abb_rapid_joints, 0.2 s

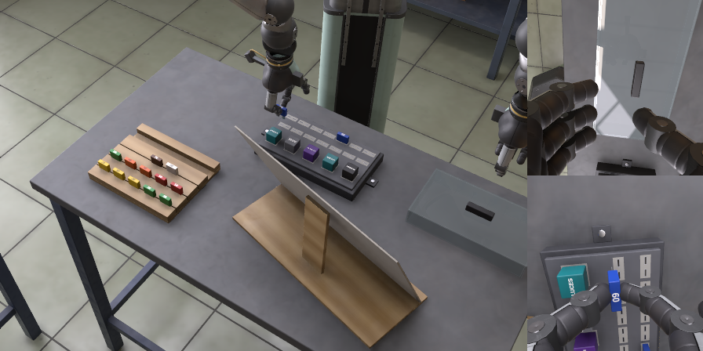R joints 87 44 -114 122 -68 -12 12, 375 -196 962, -7 2 -100, -89 46 7, 2, tips 0 -11 144, 23 80 144, 0 9 146, -23 80 144. L joints 105 33 -124 82 -70 17 -69, 587 278 1055, -6 3 -100, 89 -45 -7, 29, tips 0 24 145, 23 -23 147, 0 -23 147, -23 -23 147. Torso joints 891. Base. Camera 1553 -99 2075, -65 -8 -76, -11 99 -1
T_ROB_R: MoveAbsJ [87.1,44.3,-114.4,122.0,-68.1,-11.5,12.5], vmax, fine, tool0;
T_ROB_R: g_MoveTo 2.1;
T_ROB_R: Set_thumb [0.0,-10.8,143.9];
T_ROB_R: Set_index [23.0,80.1,143.9];
T_ROB_R: Set_middle [0.0,9.0,145.5];
T_ROB_R: Set_ring [-23.0,79.9,144.1];
T_ROB_L: MoveAbsJ [104.5,33.2,-123.7,82.0,-70.0,16.7,-69.5], vmax, fine, tool0;
T_ROB_L: g_MoveTo 29.5;
T_ROB_L: Set_thumb [0.0,24.2,144.8];
T_ROB_L: Set_index [23.0,-23.0,146.9];
T_ROB_L: Set_middle [0.0,-22.9,146.9];
T_ROB_L: Set_ring [-23.0,-22.9,146.9];
Set_torso [891.3];
Set_base [0.0,0.0,0.0];

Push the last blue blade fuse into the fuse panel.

T_ROB_R: MoveAbsJ [84.8,42.5,-114.7,120.7,-66.8,-13.3,12.7], vmax, fine, tool0;
T_ROB_R: g_MoveTo 0.0;
T_ROB_R: Set_thumb [0.0,14.2,129.5];
T_ROB_R: Set_index [23.0,78.7,144.9];
T_ROB_R: Set_middle [0.0,-28.8,119.7];
T_ROB_R: Set_ring [-23.0,78.5,144.4];
T_ROB_L: g_MoveTo 29.8;
T_ROB_L: Set_thumb [0.0,24.6,144.9];
T_ROB_L: Set_index [23.0,-23.3,147.0];
T_ROB_L: Set_middle [0.0,-23.3,147.0];
T_ROB_L: Set_ring [-23.0,-23.3,147.0];
Set_base [0.0,0.1,0.0];
